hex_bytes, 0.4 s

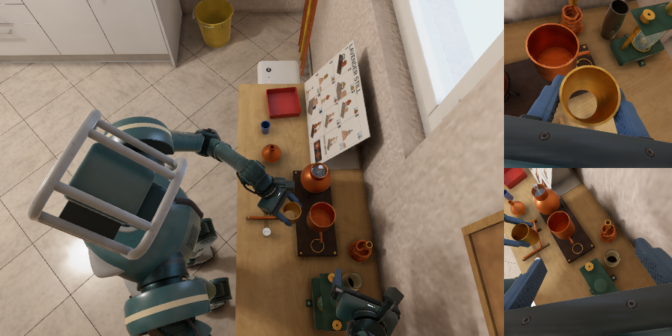R 252 825 74, 24 74 63, 93 0 -37, 110. L 122 1029 303, 61 70 -37, -52 0 -85, 57. Base. Camera 1233, -1 91 41, 100 1 0

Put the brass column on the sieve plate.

8008008008008008000009B04A45899D180562A932800800800
